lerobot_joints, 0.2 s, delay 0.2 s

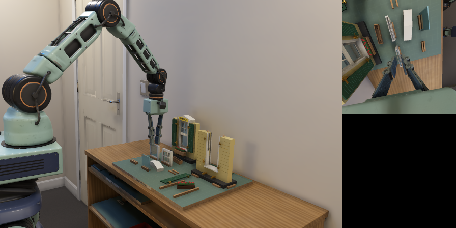R joints -11 40 5 93 -4 47 103, 547 140 99, 0 1 -100, -100 -9 0, 18. Torso joints 426. Base. Camera -89 -935 451, 55 82 -18, 83 -55 3
{"j1.pos": -11.4, "j2.pos": 40.2, "j3.pos": 4.9, "j4.pos": 93.2, "j5.pos": -3.8, "j6.pos": 46.9, "j7.pos": 102.8, "grip.pos": 13, "t1.pos": 425.6, "forward.pos": 0.0, "left.pos": 0.0, "turn_left.pos": 0.0}

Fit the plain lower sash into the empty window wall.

{"j1.pos": -11.4, "j2.pos": 40.6, "j3.pos": 4.8, "j4.pos": 93.5, "j5.pos": -3.8, "j6.pos": 46.1, "j7.pos": 102.8, "grip.pos": 13, "t1.pos": 425.6, "forward.pos": -0.2, "left.pos": -0.1, "turn_left.pos": 0.0}
